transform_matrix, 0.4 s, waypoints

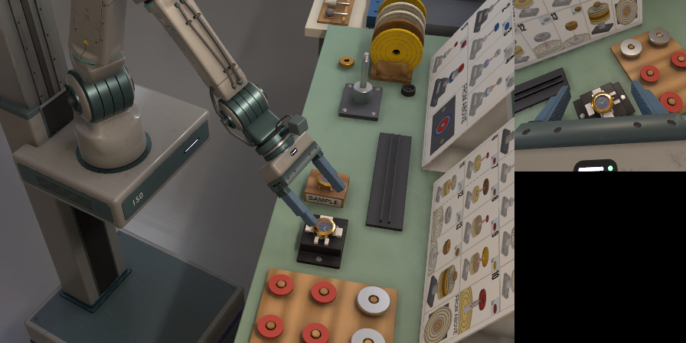R 579 -13 987, 76 -4 -65, -6 -100 0, 90. Camera 904 -754 1823, -39 62 -69, 86 51 -2
matrix: 0.645 -0.057 0.762 0.579 -0.036 -0.998 -0.044 -0.013 0.763 0.001 -0.646 0.987; gripper: 0.090

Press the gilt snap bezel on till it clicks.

matrix: 0.620 -0.057 0.782 0.578 -0.033 -0.998 -0.046 -0.012 0.784 0.003 -0.621 1.026
